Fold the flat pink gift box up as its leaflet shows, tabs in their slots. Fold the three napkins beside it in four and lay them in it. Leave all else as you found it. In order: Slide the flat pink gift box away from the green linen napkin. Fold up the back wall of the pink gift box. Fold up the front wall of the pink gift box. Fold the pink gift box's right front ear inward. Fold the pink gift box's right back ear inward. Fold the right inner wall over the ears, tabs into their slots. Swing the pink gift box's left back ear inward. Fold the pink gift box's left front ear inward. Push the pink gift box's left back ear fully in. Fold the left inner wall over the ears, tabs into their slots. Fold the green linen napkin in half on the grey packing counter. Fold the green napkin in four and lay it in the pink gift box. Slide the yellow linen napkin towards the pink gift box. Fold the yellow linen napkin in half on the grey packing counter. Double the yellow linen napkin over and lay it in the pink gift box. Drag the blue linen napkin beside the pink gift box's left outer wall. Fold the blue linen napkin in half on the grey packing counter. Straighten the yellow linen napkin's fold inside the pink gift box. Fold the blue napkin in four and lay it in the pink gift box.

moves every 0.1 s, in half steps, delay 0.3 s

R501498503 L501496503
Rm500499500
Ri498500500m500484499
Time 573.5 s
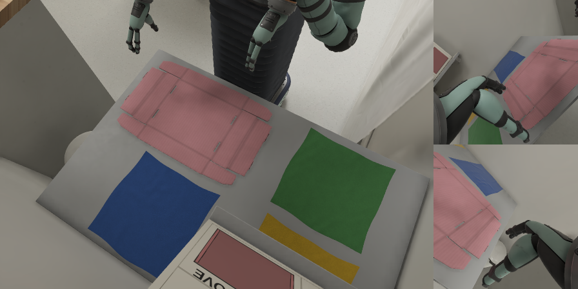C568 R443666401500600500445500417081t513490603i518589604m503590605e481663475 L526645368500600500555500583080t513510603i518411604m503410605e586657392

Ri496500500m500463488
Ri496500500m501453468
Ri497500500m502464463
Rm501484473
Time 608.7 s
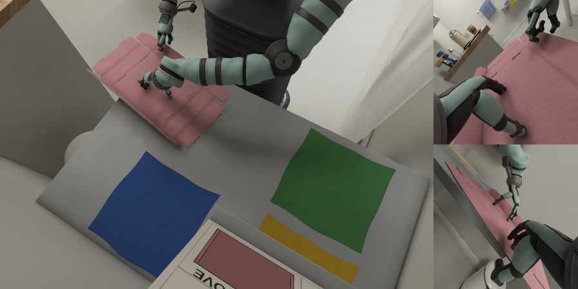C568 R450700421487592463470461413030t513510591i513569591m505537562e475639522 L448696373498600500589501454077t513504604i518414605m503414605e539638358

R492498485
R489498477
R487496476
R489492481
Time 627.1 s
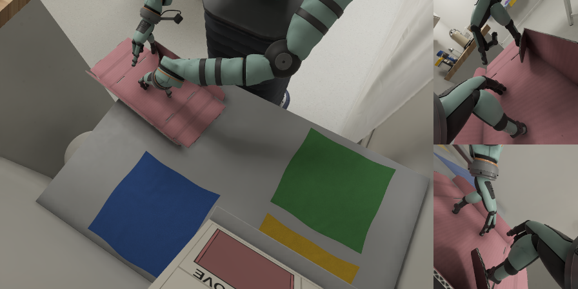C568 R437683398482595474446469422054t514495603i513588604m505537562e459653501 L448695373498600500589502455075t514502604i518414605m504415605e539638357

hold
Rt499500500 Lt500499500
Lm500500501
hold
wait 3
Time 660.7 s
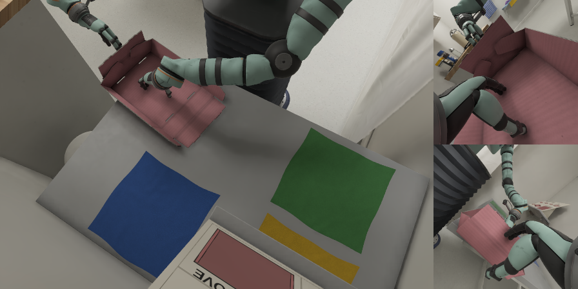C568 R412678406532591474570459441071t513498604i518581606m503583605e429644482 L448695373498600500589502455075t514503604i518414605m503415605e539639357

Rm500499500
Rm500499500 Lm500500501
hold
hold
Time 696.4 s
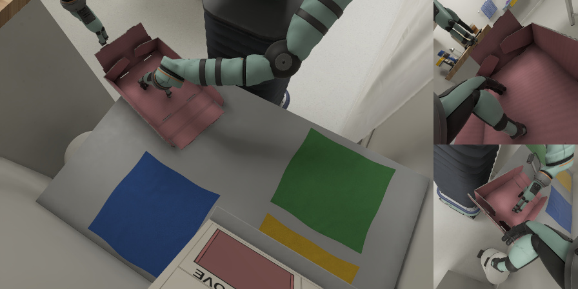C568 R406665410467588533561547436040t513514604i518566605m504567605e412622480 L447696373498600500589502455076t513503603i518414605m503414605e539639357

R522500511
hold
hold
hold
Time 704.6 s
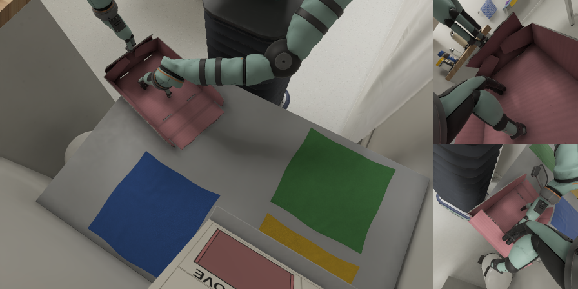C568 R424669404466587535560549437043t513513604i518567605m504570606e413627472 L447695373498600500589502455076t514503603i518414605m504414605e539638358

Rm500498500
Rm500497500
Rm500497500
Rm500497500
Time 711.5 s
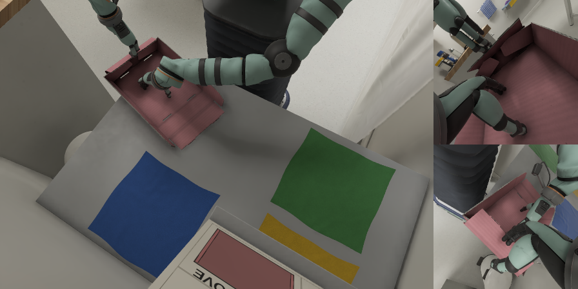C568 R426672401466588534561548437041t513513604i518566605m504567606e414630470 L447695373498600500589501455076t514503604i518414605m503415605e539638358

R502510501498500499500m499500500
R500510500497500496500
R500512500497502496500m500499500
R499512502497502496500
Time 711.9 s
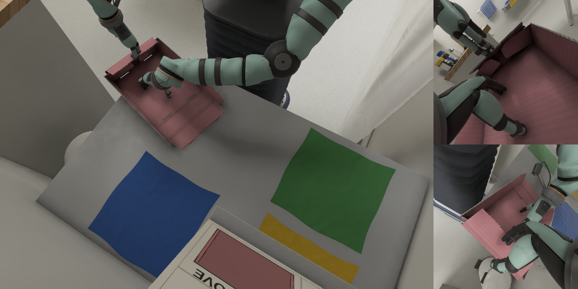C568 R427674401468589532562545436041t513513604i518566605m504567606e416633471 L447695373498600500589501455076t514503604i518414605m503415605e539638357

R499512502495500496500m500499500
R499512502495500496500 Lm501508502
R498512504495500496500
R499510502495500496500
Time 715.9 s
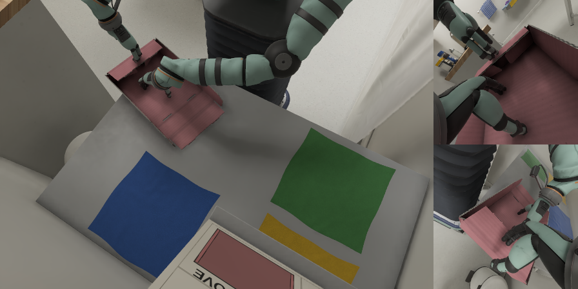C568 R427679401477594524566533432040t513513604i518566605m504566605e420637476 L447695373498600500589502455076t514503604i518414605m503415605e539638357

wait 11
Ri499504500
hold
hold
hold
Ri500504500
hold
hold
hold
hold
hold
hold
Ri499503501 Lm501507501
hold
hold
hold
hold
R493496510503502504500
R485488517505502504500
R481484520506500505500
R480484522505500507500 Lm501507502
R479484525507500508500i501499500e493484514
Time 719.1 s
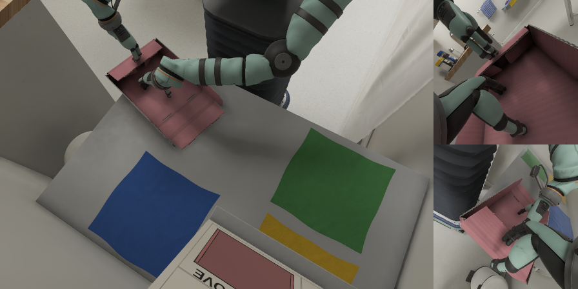C568 R426678402476594525565535432041t513513604i517567606m504566605e419635477 L447696373498600500589501455076t514503604i518414605m504415605e539638358

R479484525508500506500i501497500
R484480519508500506500
R490476511505500507500
R497484505505500504500
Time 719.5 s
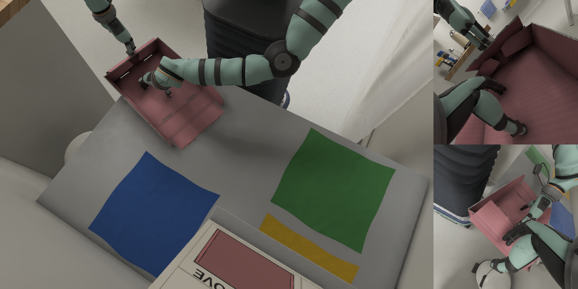C568 R421675407472591529563541434042t513513604i517568606m504566605e417631480 L447695373498600500589502455076t514503604i518414605m504415605e539638357

Lm500507502
hold
Lm500507501
hold
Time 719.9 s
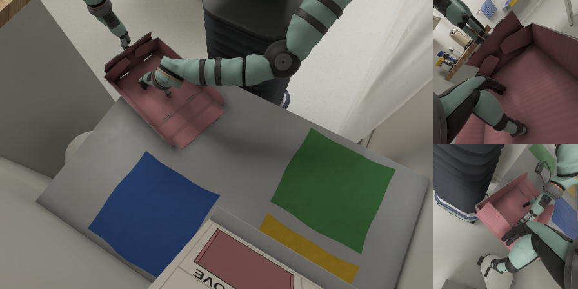C568 R419671409469589533562545436040t513513604i518566606m504566605e415627480 L447695373498600500589502455076t514503604i518414605m504415605e539638357

hold
hold
R503496499
hold
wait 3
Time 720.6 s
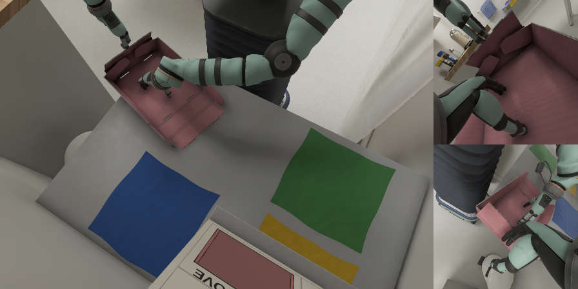C568 R419671409469589533562545436040t513513604i518566606m503566605e415627480 L447695373498600500589502455076t514503604i518414605m503415605e539638357

hold
Lm500506502
hold
hold
hold
hold
Lm501506501
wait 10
Lm500506501
hold
hold
hold
hold
R509486491505500504500
R517476484511500510500
R521478479511500510500 Lm501506502
R519486480507500508500
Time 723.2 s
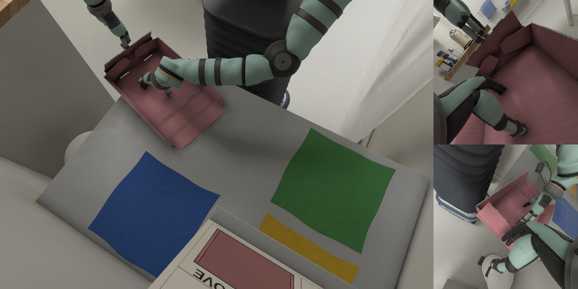C568 R419671409468589533561546436040t513513604i518566606m503566605e414626478 L447696373498600500589501455076t514503604i518414605m503415605e539638357

R513496486
R511504492
R512508490
R515512487
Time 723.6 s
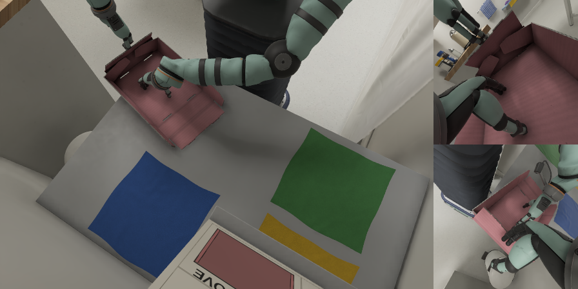C568 R422667405462584539558554439040t513513604i518566606m504565605e411624471 L447695373498600500589502455076t515503604i518414605m504415605e539638357

R516514486
R516514486
R512510490
R507508495m500502500
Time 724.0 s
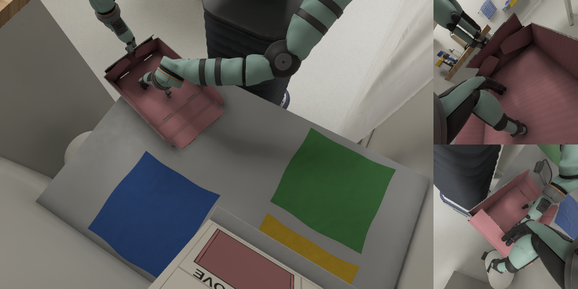C568 R425670403463584539558554439040t513513604i518566606m503565605e412627468 L447695373498600500589502455076t515503604i518414605m504415605e539638357

R504508497
R504508497 Lm500506501
R504508497e509514495
R504508497
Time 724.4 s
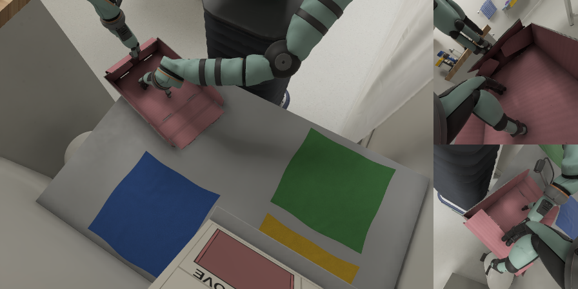C568 R427672400463584539558554439040t513513604i518566606m503565605e413629466 L447695373498600500589502455076t515503604i518414605m504415605e539638357

R503508499
R503508499m500502501
R503510499
R502510501
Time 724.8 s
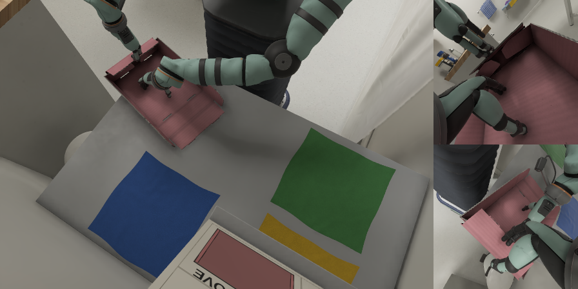C568 R428674400463584539558554439040t513513604i518566606m503565605e415631465 L447695373498600500589502455076t514503604i518414605m503415605e539638358

R502510501
R502510501
R500508500
R499508502i500500499
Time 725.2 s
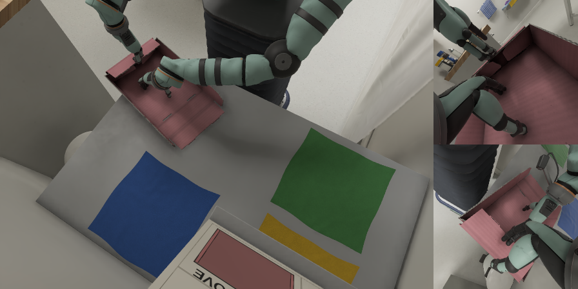C568 R428676399463584538558554439041t513513604i518566606m503566605e415632465 L447695373498600500589501455076t514503604i518414605m503415605e539638358

R499510502
R501510503
Ri500501500
hold
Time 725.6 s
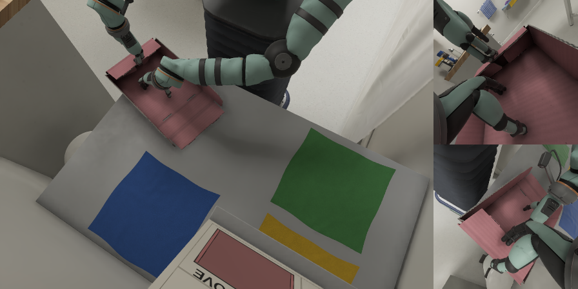C568 R429677399463584538558554439040t513513604i518565605m504565605e416633465 L447695373498600500589501455076t514503604i518414605m503414605e539638358

hold
hold
Ri500502501
Lm501506502
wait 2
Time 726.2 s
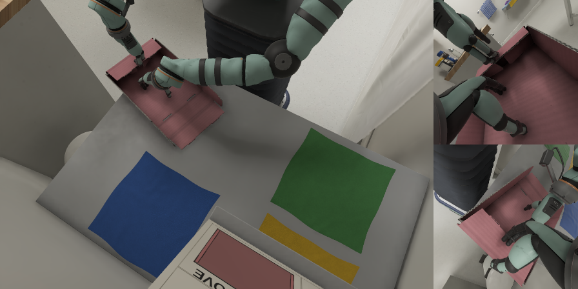C568 R429678399463584539558554439040t513513604i518565605m503565605e416634465 L447695373498600500589501455076t514503604i518414605m503414605e539638358

hold
Ri500503500
hold
hold
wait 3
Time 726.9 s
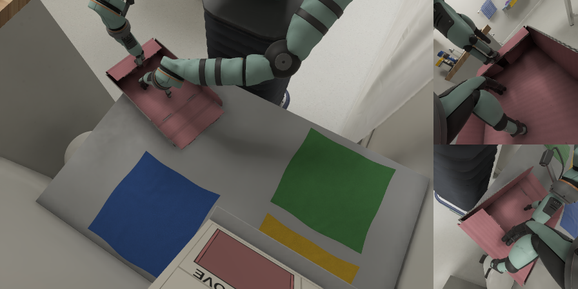C568 R429678399463584539558554439040t513513604i518565605m503566605e416634465 L447695373498600500589502455076t514503604i518414605m503415605e539638358

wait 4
Lm500507501
Ri500503500
Rm501501500
R499502502
hold
Ri500503501m500501500
hold
hold
Rm499500500
Rm499499500
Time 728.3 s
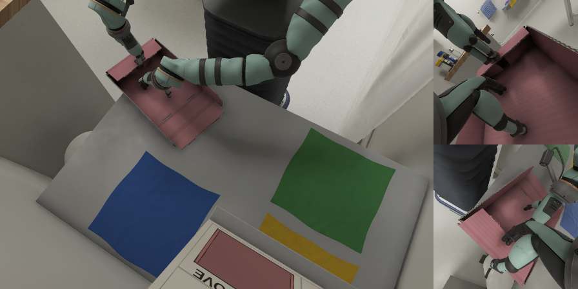C568 R429678399463584539558554439041t513513604i518565605m504566605e416634465 L447695373498600500589502455076t514503604i518414605m503415605e539638358

hold
Rm500499500
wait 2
R498504504500500500500
R496506505496500498500i500504500
R496506505495500496500 Lm501506501
R497506505495500496500
R497508505495500496500
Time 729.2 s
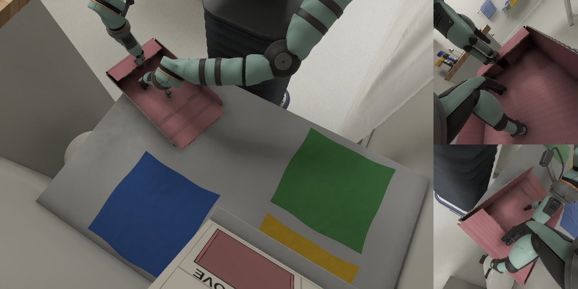C568 R429679399463585538559553438040t513513604i518565606m503566605e417634466 L447695373498600500589502455076t514503604i518414605m503415605e539638358

R496510505495500496500i500503500
R495510506495500496500
R495510506494500495500i500502500
R495508506494500495500
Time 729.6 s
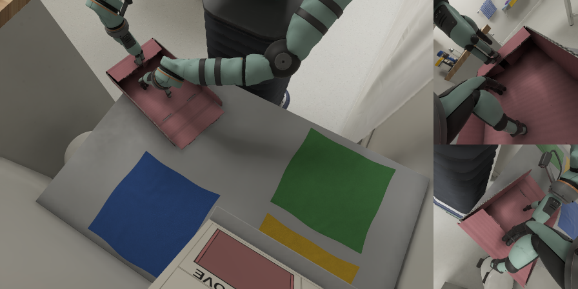C568 R428680399467588534561547436041t513513604i518566605m503566605e418635469 L447696373498600500589501455076t514503604i518414605m503414605e539638358

R495508506494500495500i500501500
R495512506492500494500
R495512506492500494500i500500501
R494512508494500495500 Lm500507502
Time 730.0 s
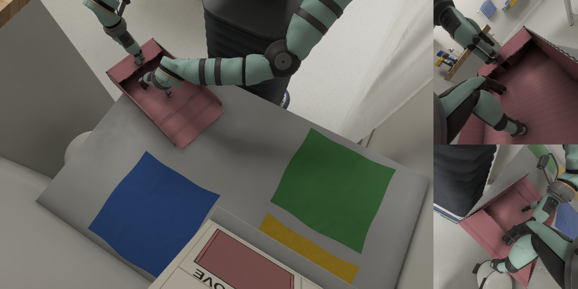C568 R428681400472591530563541434041t513513604i518567605m503566605e419636473 L447696373499600500589501455076t514503604i518414605m503414605e539638358

R494514508494500495500e516514517
R493516510494500495500m500501500e518516518
R491516509495500497500
R491516509m500502501 Lm501508501
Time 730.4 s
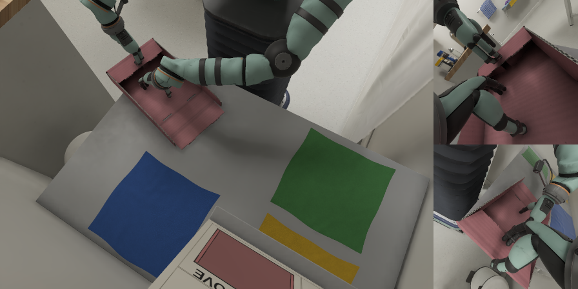C568 R427682400478595523565532431040t513513604i518566605m503565605e422638476 L447695373498600500589501455076t514502604i518414605m503414605e539638358

Ri500501501
hold
Lm501509501
hold
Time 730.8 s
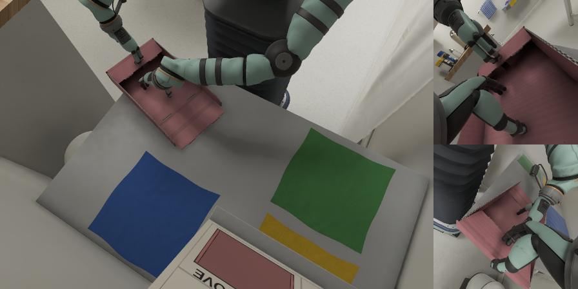C568 R427682400482597518566526430041t513513604i518566605m503565605e423639478 L448695373498600500589502455076t514502604i518414605m503414605e539638358

Ri500500501
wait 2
Lm502509501
Ri500499500
Rm501502500 Lm502510501
hold
Ri499499500
hold
Rm500502501
Lm501507502
hold
Lm500507502
Ri499498501m499501501
hold
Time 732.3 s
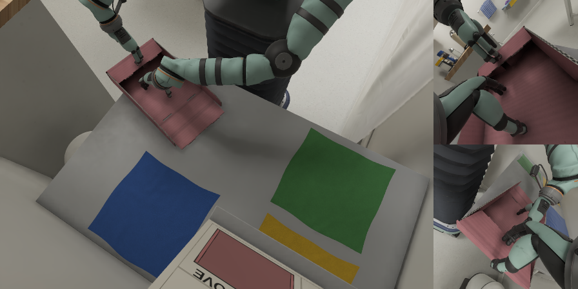C568 R427682400482597518566526430041t513513604i518566605m504566605e423639479 L448695373498600500589502455075t515502604i518414605m504416605e539638358

Ri500498501 Lm500506501
Rm500502501
hold
hold
hold
Lm501505501
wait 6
Lm500504501
hold
hold
R495508506502498501500i501498500
R496500505501498498500
R495498506495500496500i501497500
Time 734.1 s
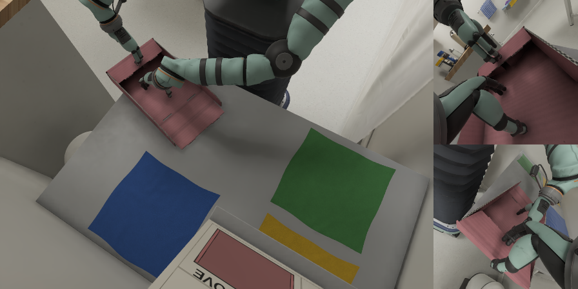C568 R427682400482597518566526430041t513513604i518566605m504566605e423639479 L448695373498600500589502455075t515502604i518414605m503415605e539638358

R491498509490500493500 Lm500503501
R490502511487500489500i499501500
R489504513486500487500
R489506513485500486500m500497500 Lm500502502
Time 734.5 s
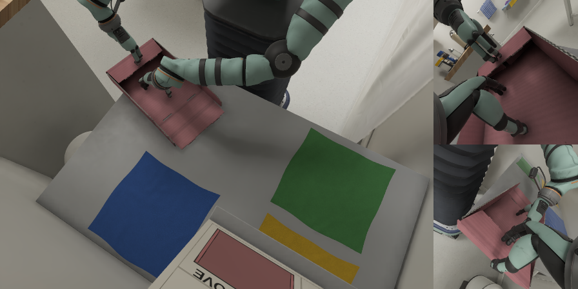C568 R427682401486598515568521429041t513513604i518564606m503568606e424639481 L447696373498600500589502455075t515503604i518414605m504416605e539638357

R489508513485500486500
R489508513485500486500m500495500 Lm499501502
R489508513486502487500m500494499
R492506507493502492500m500493499 Lt501500500
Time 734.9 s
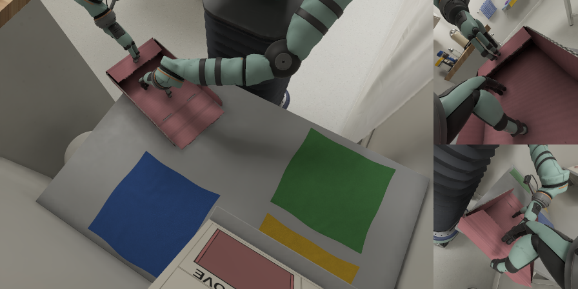C568 R425683403496600503569505428042t513513604i517565606m503570606e428641486 L447695373498600500589501455075t515503604i518414605m504416605e539638358

Rm500492499
Rm500492499 Lt501500500m500501501
Ri501499499m500492499
Rm500491499 Lm500500501
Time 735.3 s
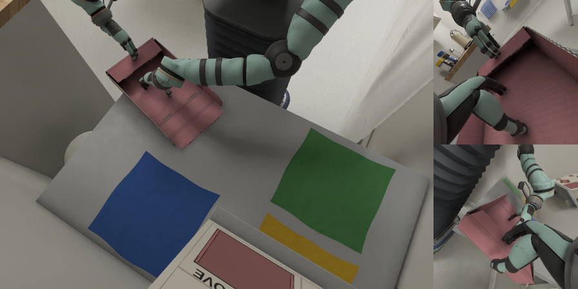C568 R424684404505600494569492428043t513513604i517566606m503569606e430642488 L448695373498600500589502455075t515503604i518414605m504416605e539638357

hold
Lm499500501
Ri499500501m501492499
Lt500501500
Rm501492499
Rm500492499
hold
Lm499499501
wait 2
Lm500499500
hold
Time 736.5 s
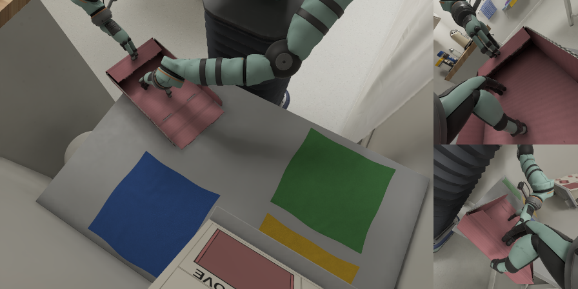C568 R424683404505600494569492428040t513513604i517565606m503565605e430642488 L448695373498600500589502455075t515502604i518414605m503415605e539638358

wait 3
R496504503502500501500 Lm500499501
Rm501494500
hold
Lm499498502
Lt499500500
hold
hold
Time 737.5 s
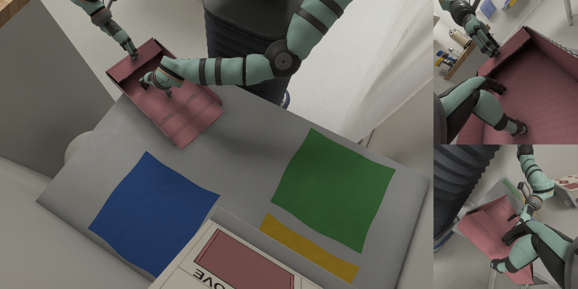C568 R424683404505600494569492428040t513513604i517565606m504565605e430642488 L448696373499600500589501455075t515502604i518414605m504415605e539638358

hold
hold
hold
Rm500495499 Lm500498500
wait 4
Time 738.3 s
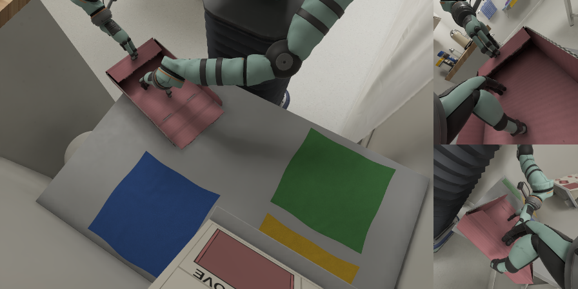C568 R424683404505600494569492428040t513513604i517565606m504565605e430642488 L448695373498600500589502455075t515502604i518414605m503415605e539638357

R498506504m500495500
R499508502
R500512500i501500499
R500516500
R503516499
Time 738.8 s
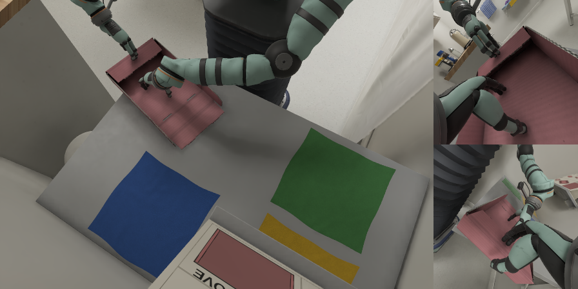C568 R424684404505600494569492428040t513513604i517565606m503565605e430643488 L448695373499600500589501455075t515502604i518414605m504415605e539638358

R504514497i500501500m500498501
R504514495m500500502e508512493
R504514495m500502503
R504512497m500504504 Lm500498501
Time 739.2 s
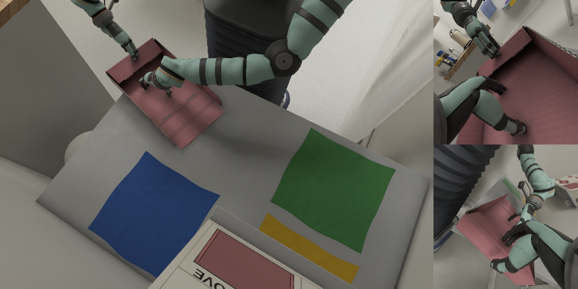C568 R425685403505600494569492428038t513513604i518565605m503561603e431644487 L448695373499600500589501455075t515502604i518414605m503415605e539638358

R504510497m500505503 Lt499501499
R504510497m500504502
R503508495m500503501 Lt498500500
R503504495
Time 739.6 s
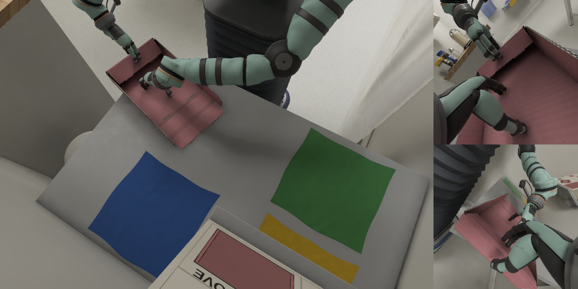C568 R426686402505600494569492428039t513513604i518566605m503563605e432645486 L448695373499600500589501455075t515502604i518414605m503415605e539639357

R504504497
R504504497
R504504497
Rm500499499
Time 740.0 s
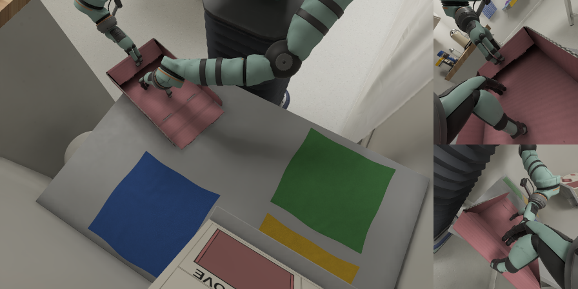C568 R427688401505600495569493428041t513513604i518566605m503567606e432646485 L448695373498600500589501455075t515503604i518414605m504415605e539639357

Lm499497502
hold
hold
Rm501498499 Lm499497501
